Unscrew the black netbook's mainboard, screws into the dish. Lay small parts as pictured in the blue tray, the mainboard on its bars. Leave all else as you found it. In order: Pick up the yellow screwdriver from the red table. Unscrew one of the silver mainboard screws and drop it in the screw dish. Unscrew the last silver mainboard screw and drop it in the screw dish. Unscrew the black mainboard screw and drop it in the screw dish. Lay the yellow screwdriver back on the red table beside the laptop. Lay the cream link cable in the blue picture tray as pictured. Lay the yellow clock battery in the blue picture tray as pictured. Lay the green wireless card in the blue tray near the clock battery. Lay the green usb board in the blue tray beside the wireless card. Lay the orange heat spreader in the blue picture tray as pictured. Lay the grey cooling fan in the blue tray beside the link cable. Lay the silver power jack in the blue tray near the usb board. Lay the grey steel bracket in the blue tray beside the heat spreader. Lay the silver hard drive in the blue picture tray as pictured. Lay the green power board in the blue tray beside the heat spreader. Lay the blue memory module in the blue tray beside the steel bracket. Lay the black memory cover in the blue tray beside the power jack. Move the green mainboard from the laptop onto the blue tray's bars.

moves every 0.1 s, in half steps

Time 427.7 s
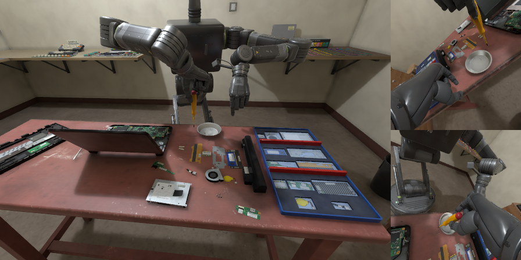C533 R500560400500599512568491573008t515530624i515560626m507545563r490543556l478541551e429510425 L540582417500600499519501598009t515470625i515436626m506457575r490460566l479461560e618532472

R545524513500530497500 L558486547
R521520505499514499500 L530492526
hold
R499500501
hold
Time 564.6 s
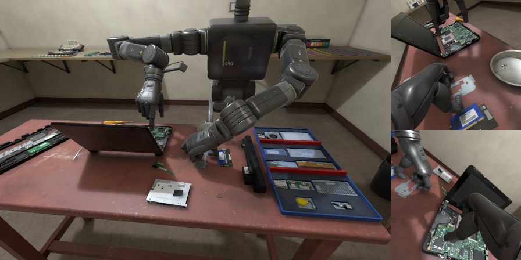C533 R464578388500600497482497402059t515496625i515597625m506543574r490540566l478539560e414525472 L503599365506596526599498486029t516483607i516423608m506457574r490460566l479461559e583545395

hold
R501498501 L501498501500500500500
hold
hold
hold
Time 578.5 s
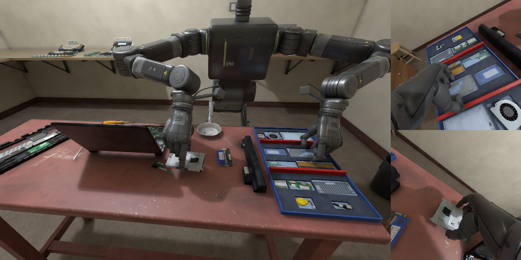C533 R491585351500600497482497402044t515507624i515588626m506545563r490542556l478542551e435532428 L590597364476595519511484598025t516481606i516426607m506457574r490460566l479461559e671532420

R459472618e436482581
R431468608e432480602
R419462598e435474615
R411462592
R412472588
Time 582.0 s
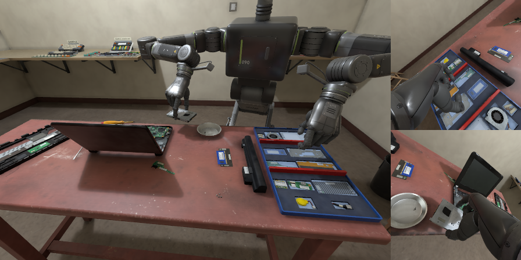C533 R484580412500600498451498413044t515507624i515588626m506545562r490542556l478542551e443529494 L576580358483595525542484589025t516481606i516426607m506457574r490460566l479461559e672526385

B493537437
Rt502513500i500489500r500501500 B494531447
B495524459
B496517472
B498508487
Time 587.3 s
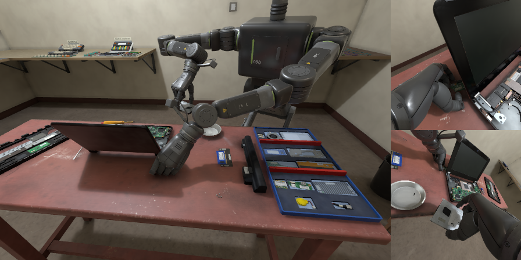C533 R487580427499600498435498424044t515507625i514588625m506545562r490543556l478542551e462529515 L469600354455587523543499590021t517478607i517428607m506456575r490459566l478461560e577544385

hold
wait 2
Li499499501
L504502502499498501500
hold
hold
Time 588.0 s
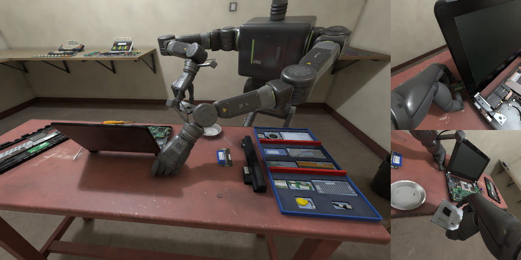C533 R487580427499600498435498424044t515507625i514588625m506545562r490543556l478542551e462529515 L469600354454586522543500590021t517478606i517428608m506456575r490459566l478461560e578545384

L504502502
Lt499501500
hold
hold
Lt500495500i500505500
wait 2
L504500502i501505500
Li501505500
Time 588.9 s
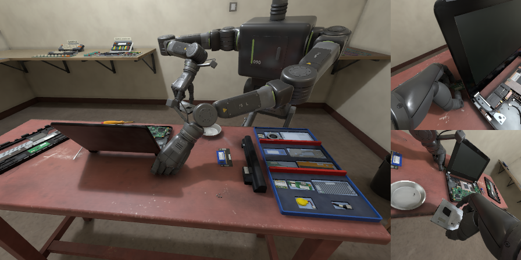C533 R487580427499600498435498424044t515507625i514588625m506545562r490543556l478542551e462529515 L469600354455586522543500590015t517474606i517433607m506456575r490459566l478461560e578545384

Lt500498500
Lt500497500i500505500
Rt499512499i502488500 Lt500496500i500505500
Lt500496500
Lt500499499i500501499m500500499l501500499
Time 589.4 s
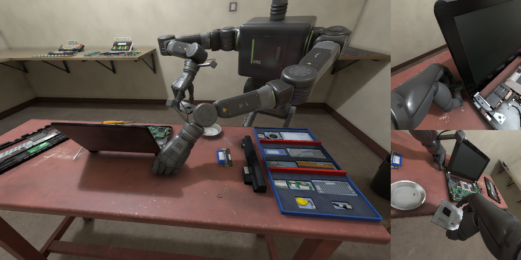C533 R487580427499600498435498424044t514507624i516588626m506545562r490543556l478542551e462529515 L469600354455586522543500590010t518472607i518438608m506456575r490459566l478461560e578545384

Lt500497498i501503498m500500497r500500498l501500498
Lr500500497l501500497
Rt502513500 Lt500496498i501505498m500500497
Lm500500497r500500497l500500497
L503500500
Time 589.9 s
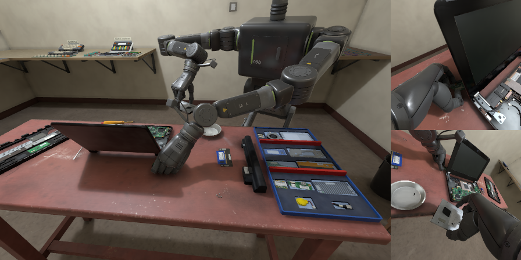C533 R487580427499600498435498424044t514507624i516588626m506545562r490543556l478542551e462529515 L469600354455586522543500590010t518471607i518437608m506456571r490460563l479461557e578545384

Lt499497498m500500497r500500497l500500498
Lm500500497r500500497l500499498
R506492500 L503498500
R523472492500496500500 L503492500m500500497r500499498l500499498
R547454483499492501500 L506482500
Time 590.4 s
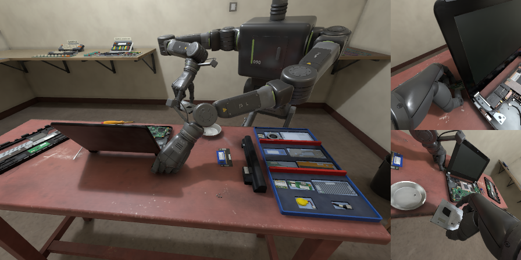C533 R488578427499600498436498423044t514507624i516588626m506545562r490543556l478542551e462529514 L469600354455587522543500590009t518471607i518437608m507456567r490459559l479460554e578545384

R582462470497486503500t502512500i499489500 L510470502i501505498m500499498l500499499
R609484464497482503500 L520460503t499499499i500504499m500499500r499499500
R619502460499480501500e510510381 L543452511m500500502l500500501
R616508460499482501500e520510378 L572444515r500500501
R617506459497482503500e531512372 L597442522i501504498
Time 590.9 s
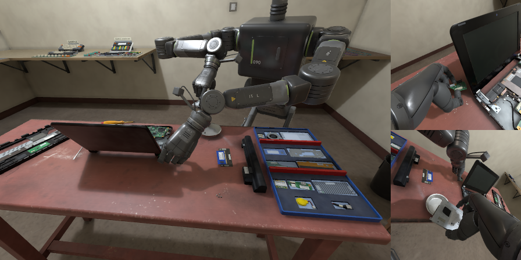C533 R513575418498600496448496415044t515507625i514588625m506545562r490543556l478542551e464530489 L477590356454586521542500591010t518471607i518437609m507456567r490458559l478459553e589541374

R622508460497482503500e544516371 L610444526
R623508459497482500500e557518373 L616446531m500500501r500500501l501500501
R623508459497482500500e566516380 L618446529t500498498i501505497
R624508457497480500500e577516387 L621446529t500497498m500500499r499500500l501500500
R624508457496480501500e584514397 L618444529r500499498l500500499
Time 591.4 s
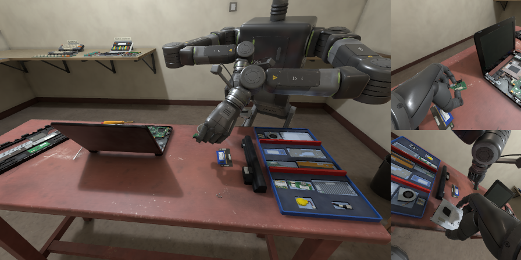C533 R544577407498600493462493408044t515507625i514588625m506545562r490543556l478542551e479534457 L506577362454586521542500591010t518471607i518437608m506456568r490459560l479459554e617535361

R623508459496480501500e589512408 L619444531t499497498m500500498l500500498
R623508459496480501500e593510418 L618444529m500500498r500499498
R622508457496480501500e594508428 L618446529
R622510457497480500500e597508437 L616446531
R620510459496482498500e597514448 L616446531
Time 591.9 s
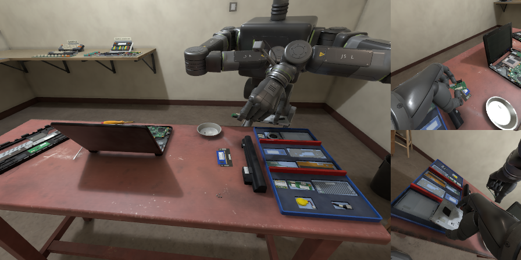C533 R576580395498600490479490403044t515507625i514588625m506545562r490543556l478542551e503536436 L536563369454586521542500591009t518471607i518437608m507456565r490458558l479459553e644528359

R616512463496482498500e595538463 L614446531
R589526472496484498500t499512499i501488500e574564485 L600452527
R553540483497490500500e548578504 L580462524
R520534492e524560511 L548476516
R504514499499498499500
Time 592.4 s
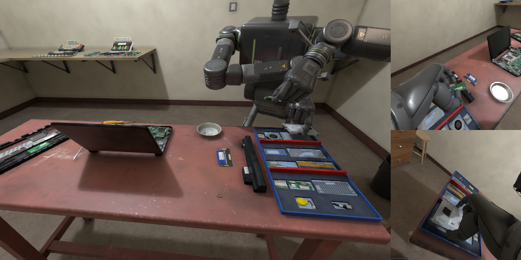C533 R595588389499599489490488401044t514507624i515588625m506545562r490543556l478542551e520549432 L559553375454586521542500591009t518471607i518437608m507456565r490458558l479459553e666522365

Li501505498
Lt499499499i500504499m500500501
Lm500500502r500501501l500500501
Lr500501502
Li501504498m500500502l500500502
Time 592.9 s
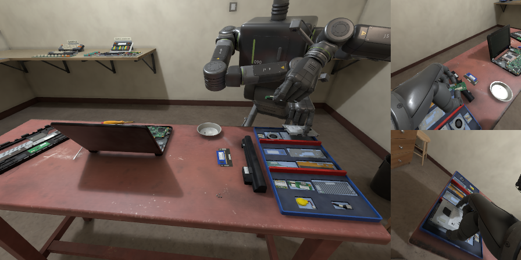C533 R595588388499599488490488401044t514507624i515588625m506545562r490543556l478542551e520550432 L559553375454586522543500591010t517471607i518437609m507456566r490459559l478459553e666522365

hold
hold
Rt501512500
hold
L498498504
L497498506
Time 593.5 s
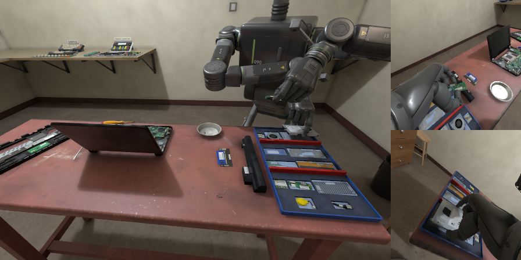C533 R595588388499599488490488401044t514507624i515588625m506545562r490543556l478542551e520550432 L559553375454586522543500591010t517471607i518437608m507456567r490459560l478459554e666522365

hold
hold
hold
R503500500499504501500
R506504500499506501500e517520503
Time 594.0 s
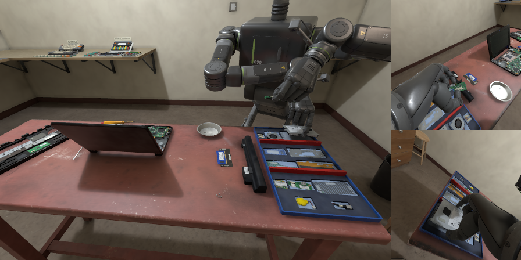C533 R595588388499599488489488401044t514507624i515588625m506545562r490543556l478542551e520550432 L558553375455586522543500590010t517471607i518437608m507456567r490459560l478459554e666522365

R504508502e515530508
R501510501e508528509
R500510503
R500506503 L499496501
R500504503
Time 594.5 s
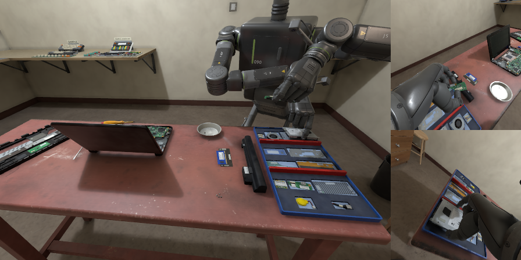C533 R596591388499599488488488402044t514507624i515588625m506545562r490543556l478542551e522555434 L558553375455586522543500591010t517471607i518437608m507456567r490459560l478459554e666522365

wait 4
R500496503
R500494503
hold
Rt502513500
hold
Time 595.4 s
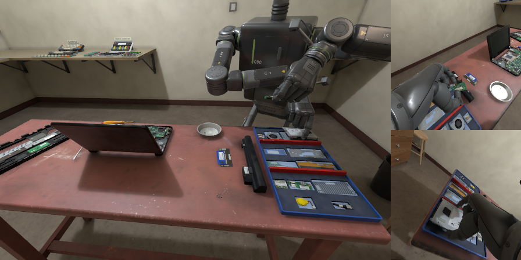C533 R596591388499599488488488402044t514507624i515588625m506545562r490543556l478542551e522555434 L558553375455586522543500591010t517471607i518437608m507456567r490459560l478459554e666522365

Lt500498498
hold
hold
Rt500506500i500494500
Rt499500500i500499500
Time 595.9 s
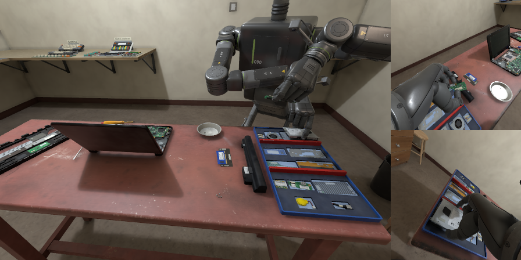C533 R596591388499599488488488402044t515507625i515588625m506545562r490543556l478542551e522555434 L558553375455586522543500591010t517471607i518437608m507456567r490459560l478459554e666522365

Rt500499500i500501500
Rt500498500i500502500
Rt500498500i500502500
Rt500495500i500504500m500499504r500498503l500499503
Rt500495500m500498507r500497504
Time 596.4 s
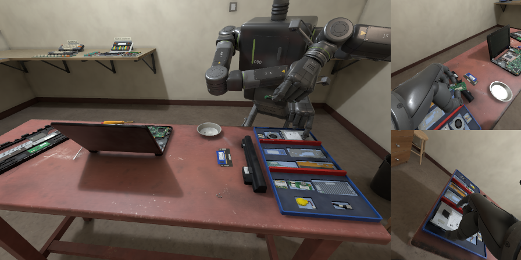C533 R596591388499599488488488402049t515504625i514591625m506545563r490543556l478542551e522555434 L558553375455586522543500590010t517471607i518437608m507456567r490459560l478459554e666522365

Rm500499508r500498506l501498506
Rm500499507l501499504
Rm500500505r500500503l500500503
Rr500500502l500500502
Rr500500502
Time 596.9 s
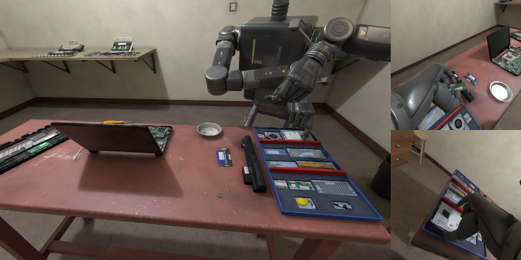C533 R596591388499599488488488402053t515500625i514593625m506543574r490540564l478540558e522555434 L558553375455586522543500591010t517471607i518437608m507456567r490459560l478459554e666522365

Ri501501500m500500501r500500502
Rr500500502l501500501
Rr500500502
Rl500500501
hold
Rl500499501
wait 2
R493478504 L503498489496496501500
R480460508 L504504472490490504500
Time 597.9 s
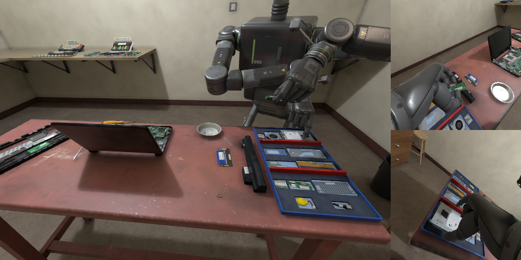C533 R595588388499599488488488402053t515500625i515594625m506543574r490540566l478539560e522555434 L559553373454586519541501591010t517471607i518437608m507456567r490459560l478459554e666522365

R447456517 L507540455486482505500
R414466525 L506580448483476505500
R393480532e400490542 L507602446480474505500e504548504
R384488534e393490556 L507606446479474506500e498550504
R384492537e394490569 L507604449479476506500t501498499e491554503
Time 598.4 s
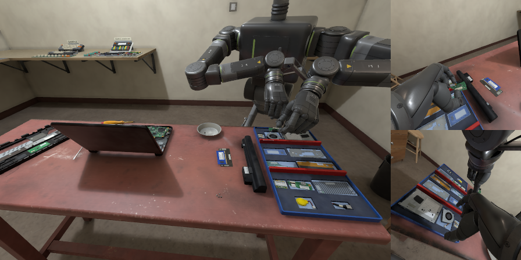C533 R571583395499599487488487402053t515500625i515594625m506543574r490540566l478539560e502552442 L560575359448585496521518596010t517471607i518437608m507456567r490459560l478459554e667532366

R386494536e398490579 L507602455479476504500i501505498e483558502
R386494536e402486589 L505586468483482502500m500500499r500500499l501500499
R383494536e406484602 L503568483490488501500t500497498i501506497m500500498r500499498
R384494534e414480610 L500536494i500505497
R383494536e423476619 L500512500497498500500t499499498i500503498
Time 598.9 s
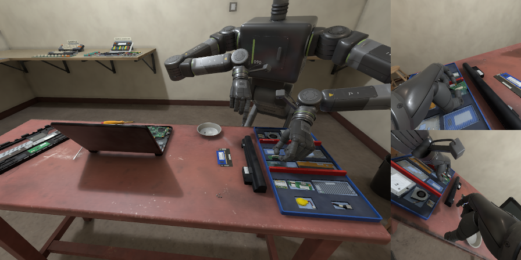C533 R542581403499599487488487402053t515500625i515594625m506543574r490540566l478539560e477549466 L561592352448583482510527596010t519471607i518437608m507456566r490458558l479459553e664543367

R383494536e432472627 L500498503m500500501r500500501
R384494534e446470630 Lm500500502l500500501
R384494534e459466632
R390494535e472466625
R406496528e485470601
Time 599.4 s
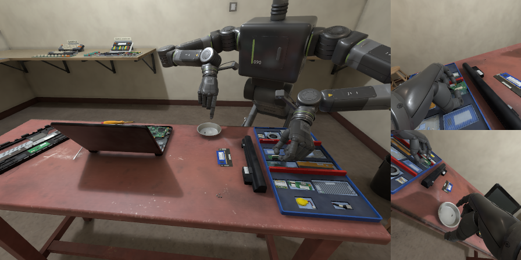C533 R513580412499599487488487402053t515500625i515594625m506543574r490540566l478539560e464541499 L561593352448583481510528596010t518472606i518437608m507456568r490458560l478459554e664543367

R427494522
R460496513
R486498505
hold
R501498501500502500500
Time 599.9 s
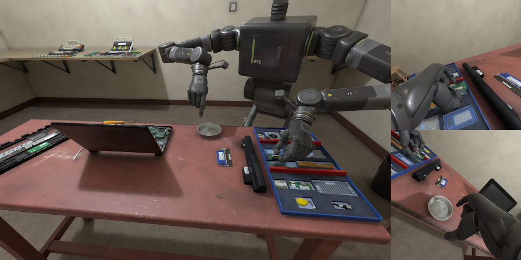C533 R505580414499599488488488402053t515500625i515594625m506543574r490540566l478539560e463538509 L561593352448583481510528596010t518472606i518437608m507456568r490458560l478459554e664543367

hold
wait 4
L501498499
hold
hold
hold
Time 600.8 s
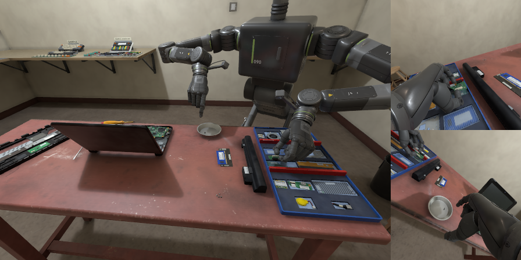C533 R505580414499599488487488402053t515500625i515594625m506543574r490540566l478539560e463538509 L561593352448583481510528596010t518472606i518437608m507456568r490458560l478459554e664543367

L499500501498494489500
L497502500495488477500
L496506501496490481500
L499510501497496491500
L503512503
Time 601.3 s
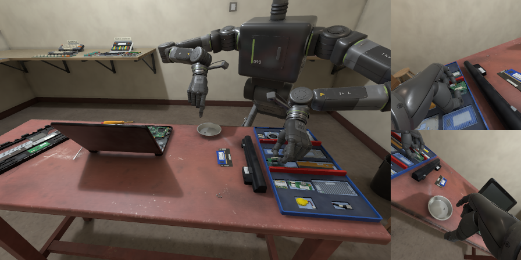C533 R505580414499599488487488402053t515500625i515594625m506543574r490540566l478539560e463538509 L561594351459588477508529595010t518472606i518437608m507456568r490458560l478459554e657544365

L503508503
L501504501
hold
hold
hold
hold
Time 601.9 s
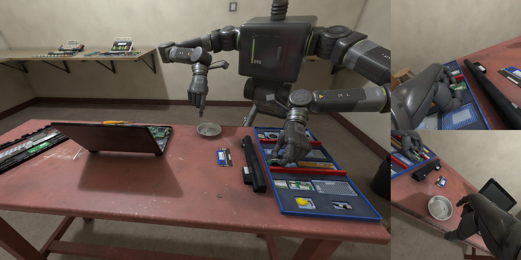C533 R505580414499599488487488402053t515500625i515594625m506543574r490540566l478539560e463538509 L561596352459588476508529595010t518472606i518437608m507456568r490458560l478459554e657545365

Lt499499500i500502499
Lt501500500i500501500
Lt500501500i500499500
Lt500502500i500498500
Lt499503500i499497500
